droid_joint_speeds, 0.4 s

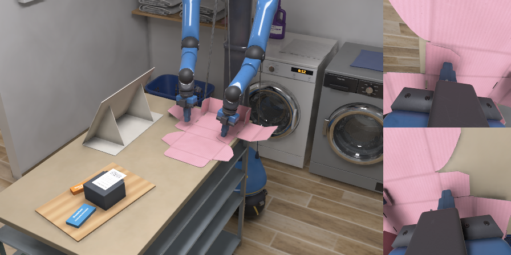R joints -20 23 68 1 -84 27, 567 -31 43, 11 7 -99, -11 -99 -8, 0. L joints -1 28 56 9 -84 -8, 594 173 21, 1 -16 -99, -13 -98 16, 0. Torso joints 826. Base. Camera 2319 762 1169, -78 -34 -52, -40 92 -1

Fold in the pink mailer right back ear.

[0.23, 0.01, -0.14, -0.13, -0.15, -0.21, 1.00, 0.00, 0.00, 0.00, 0.00, 0.00, 0.00, 1.00, 0.000, 0.000, 0.000, 0.000]
